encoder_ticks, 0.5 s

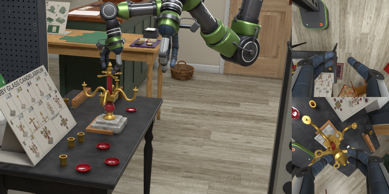R joints -20 43 42 17 -99 58, 663 -11 1016, 22 -22 -95, 77 -55 31, 35, tips 0 -27 145, 12 25 146, -12 25 146. L joints 44 6 129 -24 -103 -151, 343 524 1186, 1 -3 -100, 9 100 -3, 34, tips 0 26 146, 12 -25 146, -12 -25 147. Torso joints 823. Base. Camera 170 1725 1491, 18 -93 -32, -98 -20 3
1816,2542,2523,2243,922,2706,35,0,-27,145,12,25,146,-12,25,146,2543,2117,3519,1772,879,333,34,0,26,146,12,-25,146,-12,-25,147,823,0,0,2048

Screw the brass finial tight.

1824,2533,2540,1964,812,1845,35,0,-27,146,12,25,146,-12,26,146,2543,2117,3519,1772,879,333,34,0,26,146,12,-26,147,-12,-26,147,823,0,0,2048
